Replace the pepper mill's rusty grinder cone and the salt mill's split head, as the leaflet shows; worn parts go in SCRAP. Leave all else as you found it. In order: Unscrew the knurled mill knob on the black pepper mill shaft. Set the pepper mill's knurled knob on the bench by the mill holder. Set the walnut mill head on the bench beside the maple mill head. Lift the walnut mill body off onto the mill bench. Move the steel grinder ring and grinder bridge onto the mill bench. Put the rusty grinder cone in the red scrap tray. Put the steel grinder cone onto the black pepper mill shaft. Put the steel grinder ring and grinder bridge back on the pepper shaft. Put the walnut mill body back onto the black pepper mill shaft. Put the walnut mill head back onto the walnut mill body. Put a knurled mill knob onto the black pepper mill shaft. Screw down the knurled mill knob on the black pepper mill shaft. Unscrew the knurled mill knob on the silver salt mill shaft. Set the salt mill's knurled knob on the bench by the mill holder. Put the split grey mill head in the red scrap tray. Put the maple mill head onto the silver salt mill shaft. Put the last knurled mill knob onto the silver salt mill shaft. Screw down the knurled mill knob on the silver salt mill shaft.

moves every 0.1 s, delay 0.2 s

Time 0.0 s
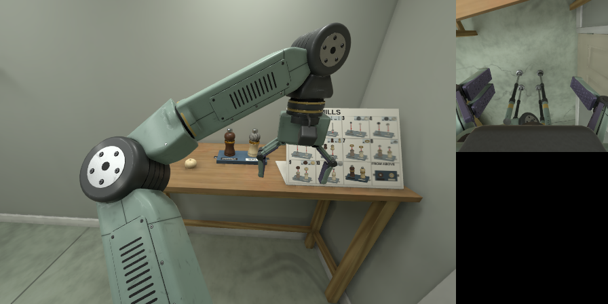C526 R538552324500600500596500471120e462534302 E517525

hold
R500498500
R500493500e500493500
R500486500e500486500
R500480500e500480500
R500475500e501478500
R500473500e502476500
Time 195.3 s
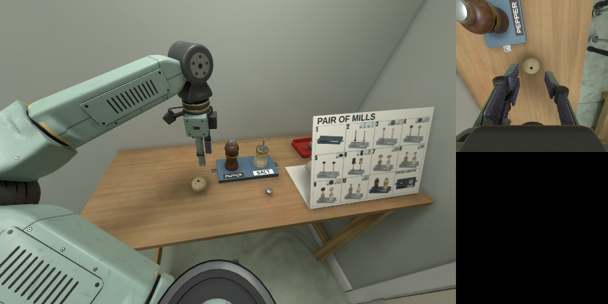C542 R482578336499600500500500400043e421541274 E491541

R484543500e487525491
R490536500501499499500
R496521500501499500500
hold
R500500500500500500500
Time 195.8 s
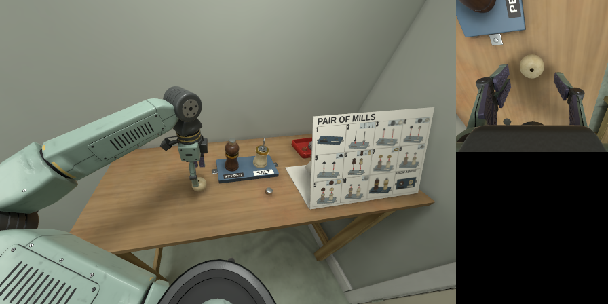C542 R475600336500600500503500400075e415553269 E491541

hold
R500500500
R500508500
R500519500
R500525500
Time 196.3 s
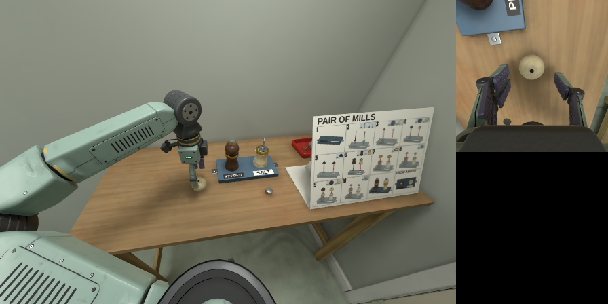C542 R474602336500600500503500400075e415554269 E491541

R500524500
R500519500
R500512500
R500506500
hold
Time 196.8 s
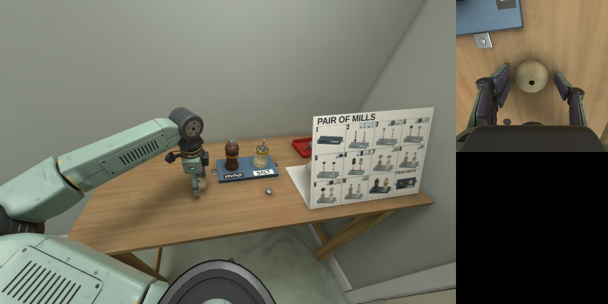C542 R474613336500600500503500400075e414559269 E491541

hold
R500500500500500500465
hold
hold
hold
hold
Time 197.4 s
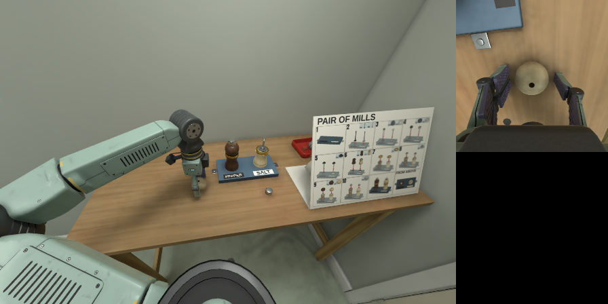C542 R474614336500600500503500400071e413559269 E491541

hold
hold
hold
hold
hold
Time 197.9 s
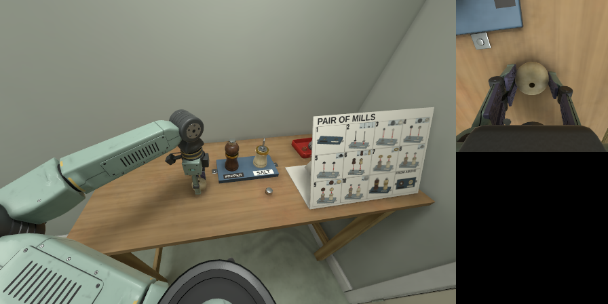C542 R474614336500600500503500400051e414559269 E491541

R503484499500501500500
R507468498500502500500
R517459496500503500500e508481508
R527457495500504500500e512479515
R536459496499504500500e516476522
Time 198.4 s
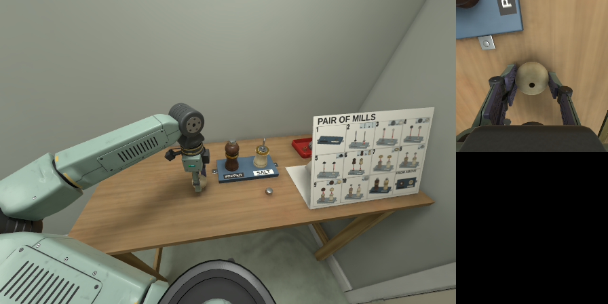C542 R476608335500600500502500400051e415556269 E491541

R541461497499505500500
R543464501500505500500
R544467505500504500500
R545469510500504499500
R545471514500505499500e533480533
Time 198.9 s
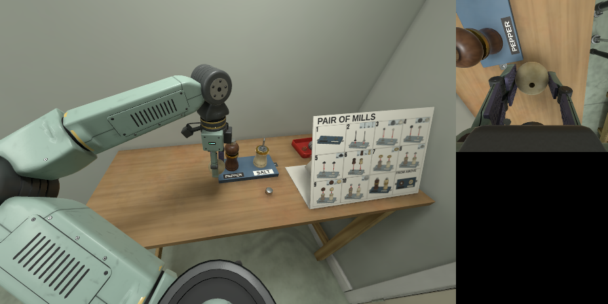C542 R494586334500600500494500400051e424542280 E491541

R544474520500505499500e535492540
R543477526500504500500e538500544
R542482532500504500500e541498540
R539488536501505500500e542495533
R533498538501505500500e537500528
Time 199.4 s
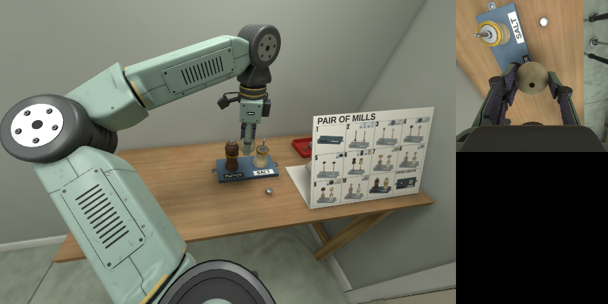C542 R518571343500600499485499401051e443534301 E491541

R526508537501504500500e531506524
R515516526502503499500
R507518514502502499500
R501512505
hold
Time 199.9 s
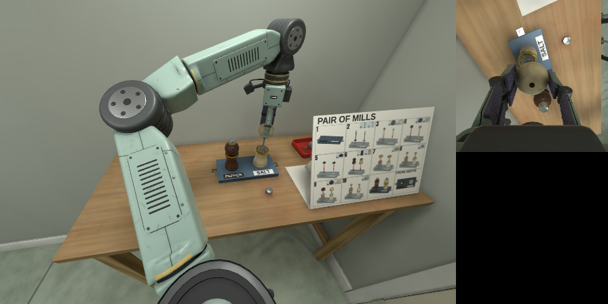C542 R534571360500600499478499402051e461535315 E491541

R499501501500500500500
hold
hold
R500503500
R500506500
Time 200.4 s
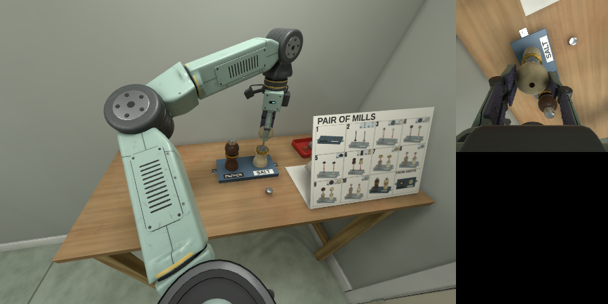C542 R535574362500600500477500403051e461537316 E491541

R499510500
R499512500
R500515500
R501518500
R500519500
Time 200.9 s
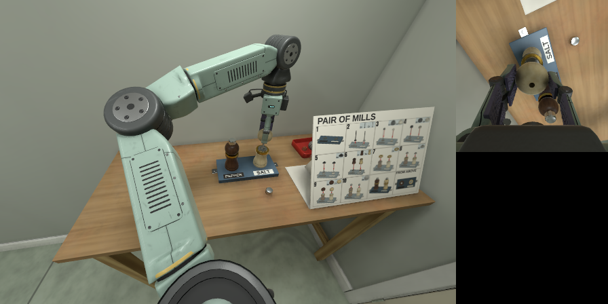C542 R535577362500600500477500403051e460538316 E491541

R500518500
R499515500
R500511500
R500505500
hold
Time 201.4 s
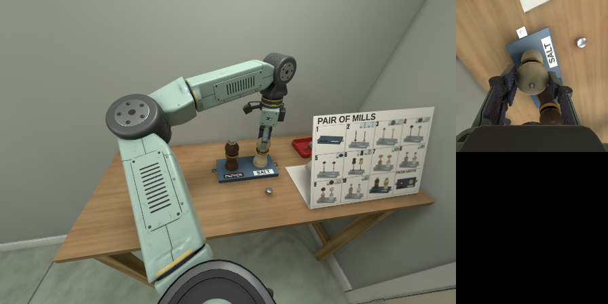C542 R535588362500600500477500403051e458542317 E491541

hold
R500502500500500500524
hold
hold
hold
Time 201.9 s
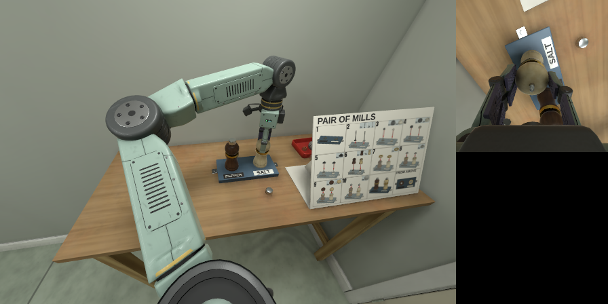C542 R535588362500600500477500403051e457542317 E491541

hold
hold
R500492500
R500479500
R501469494500502500500
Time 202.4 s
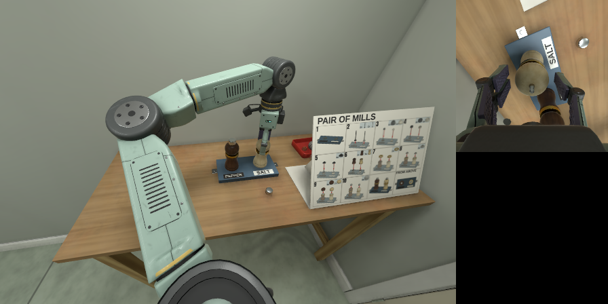C542 R535589362500600500477500403075e457542317 E491541

R502466483500505500500
R503471471500508500465e498489492
R504479459499510501500e493493491
R505494453499511500500
R505511453500511500500
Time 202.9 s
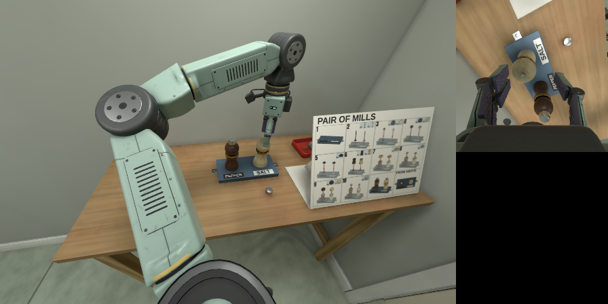C542 R535575355500600501471501404075e458536314 E491541

R505528459499512500500
R504540469499512500500
R502548479499511500500e491523508
R501551487499510500500e492527510
R501547493499510500500e495525510
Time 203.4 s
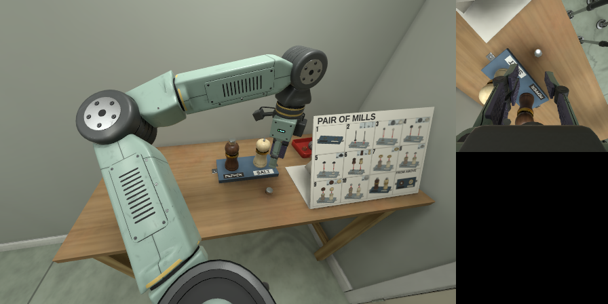C542 R538582333500600501451501413040e452538311 E491541

R500537497500508500500
R500524498500505500500
R500510499
hold
hold
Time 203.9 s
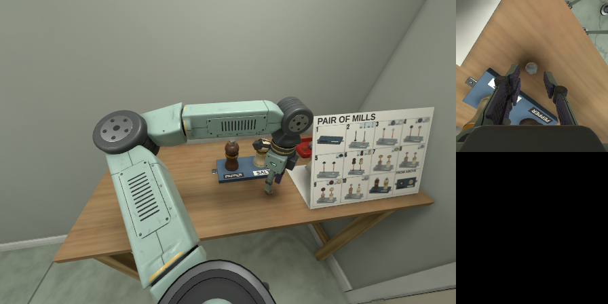C542 R538604329500600500438500421040e449549315 E491541

hold
R500509500
R500518500
R500521500
R500517500
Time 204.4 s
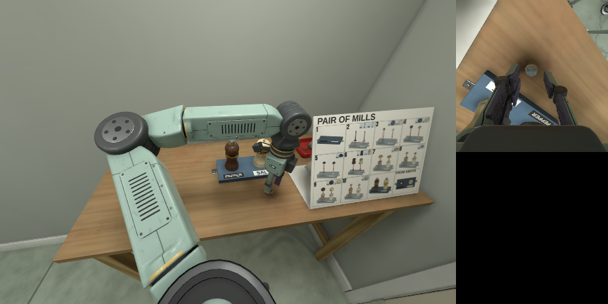C542 R538607329499600500438500422040e449550316 E491541

R500512500
R501508500
hold
R500501500
R499500500500501499476
